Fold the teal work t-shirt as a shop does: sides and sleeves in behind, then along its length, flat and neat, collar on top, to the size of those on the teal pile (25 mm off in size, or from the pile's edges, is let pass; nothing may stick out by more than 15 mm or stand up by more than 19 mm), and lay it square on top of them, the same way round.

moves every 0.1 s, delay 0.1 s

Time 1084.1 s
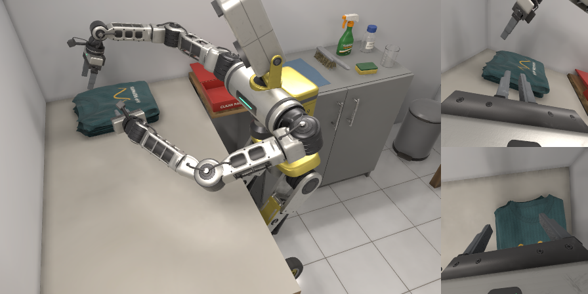C543 R365693553461590480454499589100e454659586 L406698511449521584585500552018e493692423

R515501504500501500500
R524502507499502499500
R530502509499503499500
R530502510500503500500
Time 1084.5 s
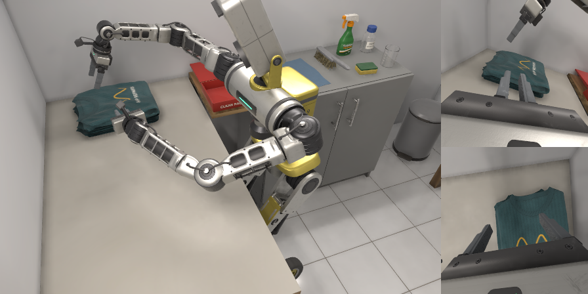C543 R375694556461590481457500590100e461663593 L406698511449521584585500552018e493692423

R527502508500502500500
R518501505
R509501502
R504501501
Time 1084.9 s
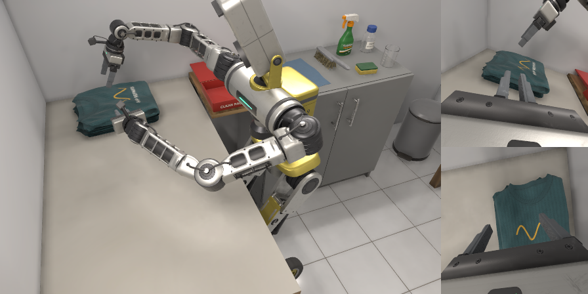C543 R383694558460590482458500591100e468666598 L406698511449521584585500552018e493692423

hold
R500500500500501500500
hold
hold
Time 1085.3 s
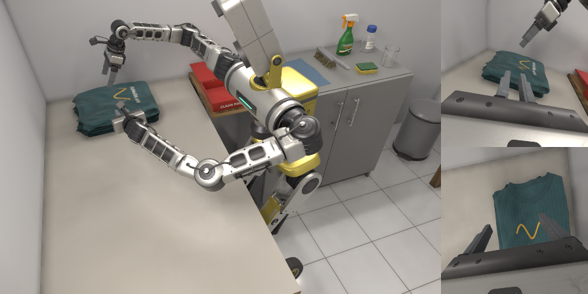C543 R383694558460590482459500591100e468666598 L406698511449521584585500552018e493692423

hold
R503501500500500500496
R508503499500500501483
R515506499499501502500
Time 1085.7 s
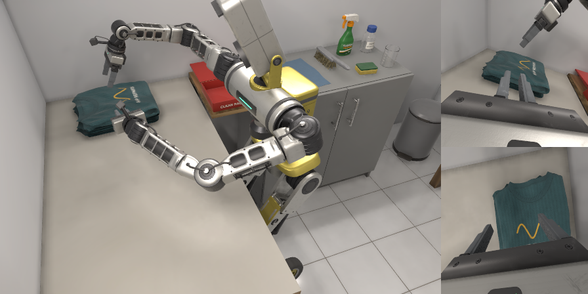C543 R385695558459590482459500591083e469666599 L406698511449521584585500552018e493692423

R522509498499502502480e520513510
R530512497498502503500e527519512
R535515497498502504480
R537518497498502505500
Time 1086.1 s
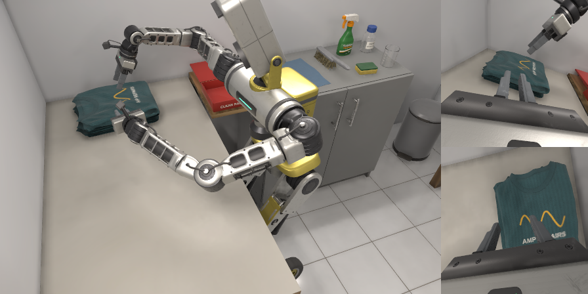C543 R397700557454587481462500593043e481674604 L406698511449521584585500552018e493692423

R537521497498502504482
R535522497498502504500e540520507
R532523497498502504490
R526521497498502504500
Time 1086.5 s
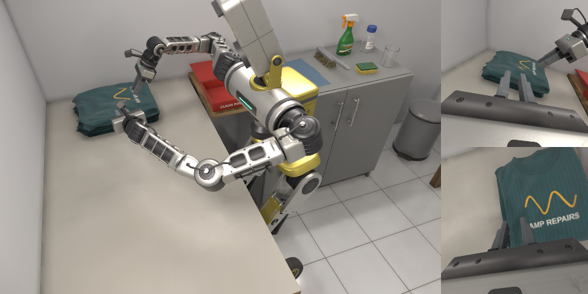C543 R413710555447583481465500594015e499682607 L406698511449521584585500552018e493692423

R519519498499502503500
R511515498
R505510499
R501505500
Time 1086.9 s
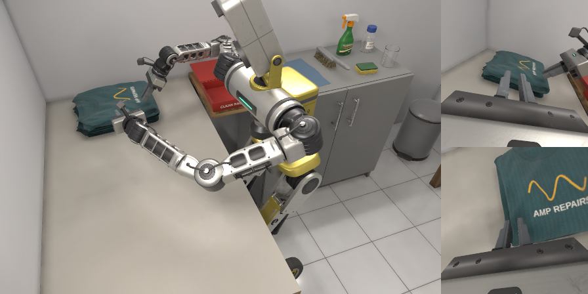C543 R419716554444581481467500594015e506684607 L406698511449521584585500552018e493692423

R500502500
hold
hold
R500509500
R500518500e504503500
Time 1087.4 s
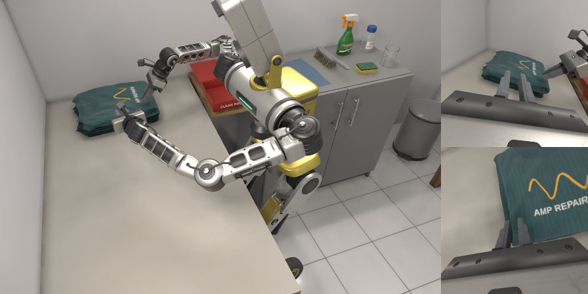C543 R419717554445581481467500594015e507683607 L406698511449521584585500552018e493692423

R500521501e504505499
R500521501
R500520500
R500517500
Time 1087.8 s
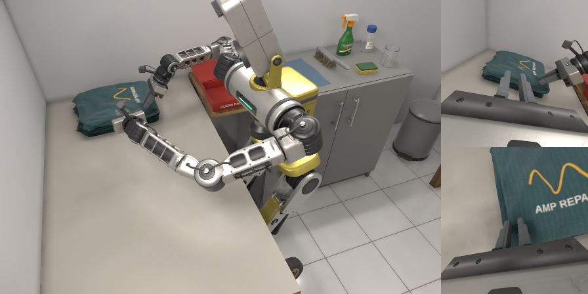C543 R419726555445581481467500594015e508685607 L406698511449521584585500552018e493692423

R500512500500500500497
R500508499500500500509
R500505499
R501503498
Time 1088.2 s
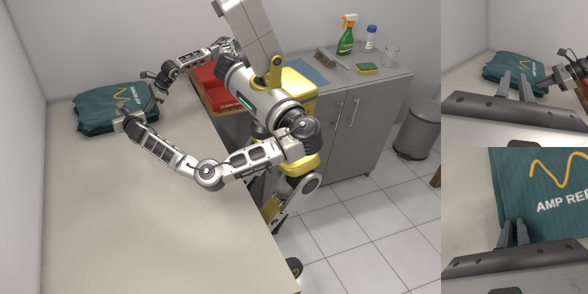C543 R418731554444581481467499594014e508684607 L406698511449521584585500552018e493692423

R501503497
R501503495
R502502493
R502502492
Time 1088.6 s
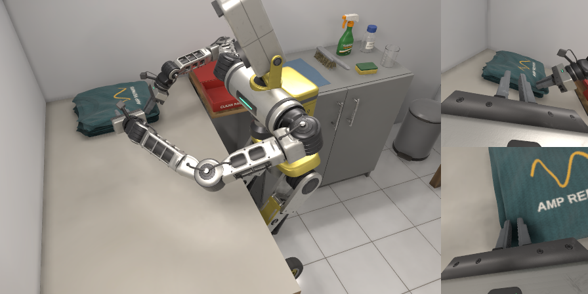C543 R419731553444581482467499595014e507684607 L406698511449521584585500552018e493692423

R501502492
R501502493e497504499
R502502495e499504499
R501502496
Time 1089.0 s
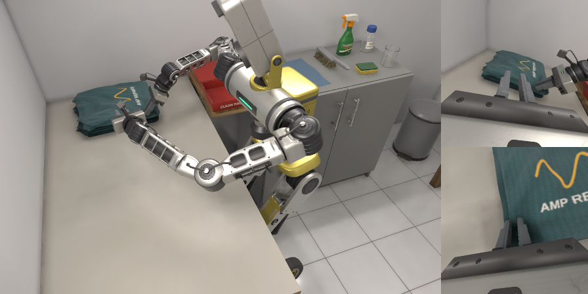C543 R419731551444581482467499595014e506685607 L406698511449521584585500552018e493692423

R501502497
hold
hold
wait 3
R501499499
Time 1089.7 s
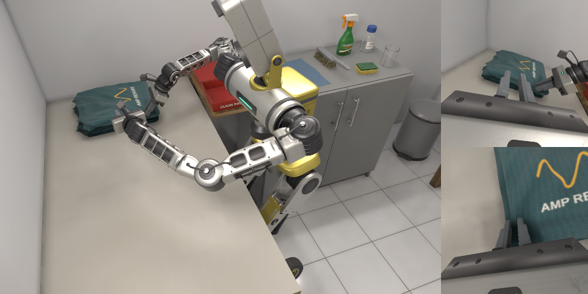C543 R419731550444581482467499595014e505685607 L406698511449521584585500552018e493692423

R500494499
R499487499
R496480499
R487477499
